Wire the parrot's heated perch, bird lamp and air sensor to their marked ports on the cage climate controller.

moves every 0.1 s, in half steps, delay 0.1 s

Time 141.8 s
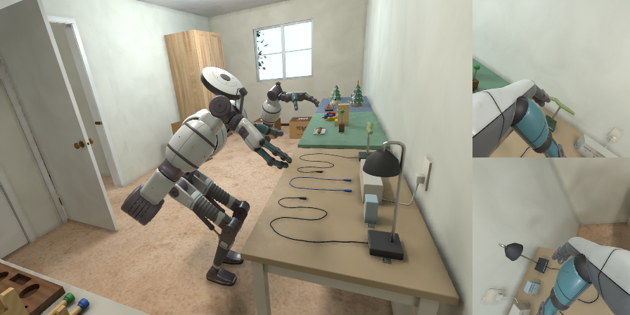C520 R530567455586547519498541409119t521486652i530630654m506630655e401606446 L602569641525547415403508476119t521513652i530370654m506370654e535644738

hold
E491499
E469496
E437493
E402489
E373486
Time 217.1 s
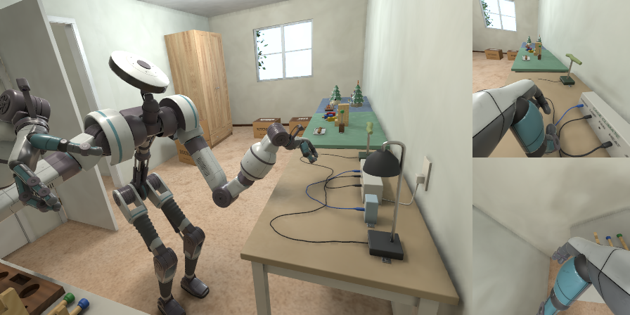C520 R403542375588547490468541415119t521486652i530630654m506630655e283586407 L583616529557579477462500408012t524465633i526418636m508446593e466658543

hold
hold
hold
hold
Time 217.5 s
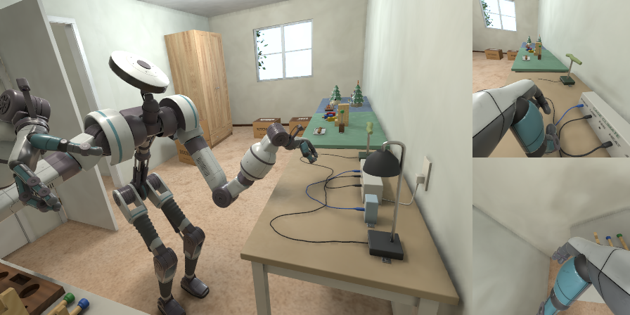C520 R403542375588547490468541415119t521486652i530630654m506630655e283586407 L583616529557579476462500408012t524465633i526418636m508446593e466658543

hold
hold
hold
hold
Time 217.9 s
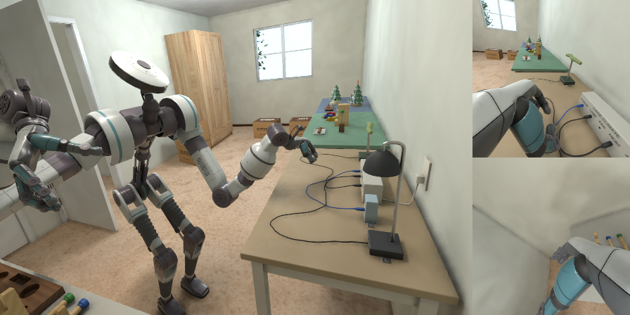C520 R403542375588547490468541415119t521486652i530630654m506630655e283586407 L583616529557579476462500408012t524465633i526418636m508446593e466658543

done
